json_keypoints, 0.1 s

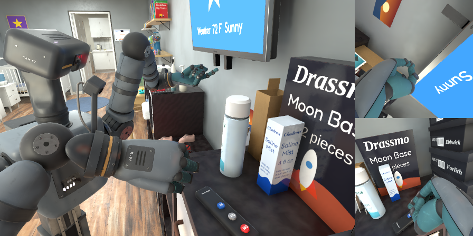R 412 54 168, 3 78 -63, 97 13 21, 0, tips 21 44 80, 17 47 124, 6 44 74, -10 40 66, -22 39 59. L 233 491 293, 64 10 76, -64 -48 60, 0, tips 33 -78 94, 29 -109 122, 5 -41 64, -10 -37 58, -22 -37 54. Camera 576 -220 392, -51 77 -39, 84 54 -1
{"right": {"points": [408.4, -39.2, 243.2, 402.7, 52.6, 165.4, 422.1, 55.2, 169.7], "thumb": [21.3, 44.3, 80.3], "index": [17.4, 46.7, 124.2], "middle": [5.7, 43.6, 74.3], "ring": [-10.1, 40.1, 65.9], "little": [-22.3, 39.0, 59.5]}, "left": {"points": [155.4, 478.7, 201.7, 226.3, 485.7, 298.8, 239.0, 495.3, 286.8], "thumb": [32.9, -78.0, 94.4], "index": [28.6, -109.4, 121.8], "middle": [5.3, -40.5, 63.7], "ring": [-10.1, -37.5, 58.4], "little": [-22.0, -37.3, 54.2]}}

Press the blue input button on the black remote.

{"right": {"points": [417.3, -7.8, 217.3, 421.8, 73.9, 129.0, 440.9, 76.5, 134.5], "thumb": [21.0, 44.5, 80.1], "index": [17.2, 47.1, 124.5], "middle": [5.7, 43.6, 74.2], "ring": [-9.9, 40.1, 66.7], "little": [-22.3, 39.0, 59.4]}, "left": {"points": [155.4, 479.1, 201.5, 226.1, 486.0, 298.8, 238.8, 495.7, 286.8], "thumb": [32.9, -77.8, 95.0], "index": [28.7, -109.6, 121.5], "middle": [5.3, -40.7, 64.3], "ring": [-10.1, -37.5, 58.3], "little": [-21.7, -37.4, 54.1]}}
